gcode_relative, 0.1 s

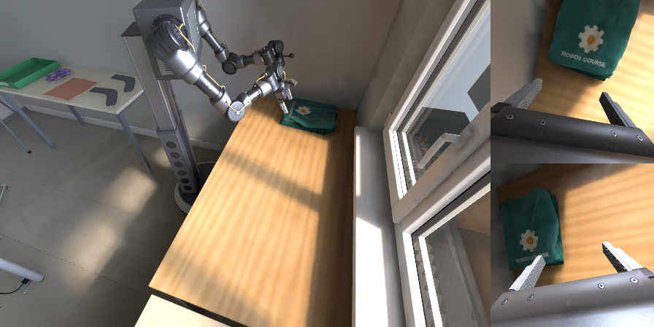R 589 -38 239, 42 -3 -91, -35 -93 -13, 110. L 600 238 239, 27 -8 -96, -32 -95 -1, 110. Base. Camera 325 -1112 963, 0 66 -75, 100 -4 -3

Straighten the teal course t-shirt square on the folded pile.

G4 P0
